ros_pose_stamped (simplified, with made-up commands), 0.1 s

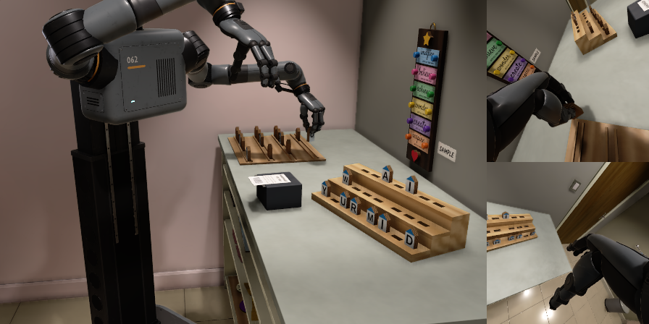R 505 -20 1240, 0 0 -100, 100 0 0, 96, tips 17 -13 122, 29 106 123, 6 107 125, -18 107 121. L 250 643 952, 0 1 -100, -99 10 0, 7, tips 17 -35 123, 25 -59 124, 6 -58 124, -13 -42 57. Base. Camera 1214 -901 1400, -61 73 -30, 77 64 -1
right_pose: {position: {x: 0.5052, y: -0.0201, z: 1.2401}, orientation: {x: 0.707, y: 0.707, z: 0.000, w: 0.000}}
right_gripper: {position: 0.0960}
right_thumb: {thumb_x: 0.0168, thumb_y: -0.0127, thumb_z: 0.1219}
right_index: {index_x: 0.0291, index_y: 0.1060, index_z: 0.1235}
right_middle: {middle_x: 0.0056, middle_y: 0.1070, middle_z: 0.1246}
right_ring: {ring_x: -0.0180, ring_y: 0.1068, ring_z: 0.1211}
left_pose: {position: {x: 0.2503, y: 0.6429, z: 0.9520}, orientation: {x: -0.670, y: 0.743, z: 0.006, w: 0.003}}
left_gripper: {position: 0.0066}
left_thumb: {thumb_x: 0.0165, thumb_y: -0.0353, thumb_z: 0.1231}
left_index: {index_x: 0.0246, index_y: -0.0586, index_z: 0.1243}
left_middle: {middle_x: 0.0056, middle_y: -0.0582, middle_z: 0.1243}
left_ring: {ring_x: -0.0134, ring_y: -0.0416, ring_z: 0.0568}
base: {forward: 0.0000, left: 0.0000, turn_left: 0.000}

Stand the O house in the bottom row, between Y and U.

right_pose: {position: {x: 0.5056, y: -0.0199, z: 1.2397}, orientation: {x: 0.707, y: 0.707, z: 0.000, w: 0.000}}
left_pose: {position: {x: 0.2921, y: 0.5954, z: 0.9605}, orientation: {x: -0.565, y: 0.825, z: 0.000, w: 0.002}}
left_gripper: {position: 0.0000}
left_thumb: {thumb_x: 0.0197, thumb_y: -0.0602, thumb_z: 0.1130}
left_index: {index_x: 0.0234, index_y: -0.0466, index_z: 0.1195}
left_middle: {middle_x: 0.0056, middle_y: -0.0467, middle_z: 0.1183}
left_ring: {ring_x: -0.0134, ring_y: -0.0434, ring_z: 0.0561}
base: {forward: 0.0001, left: 0.0000, turn_left: 0.000}
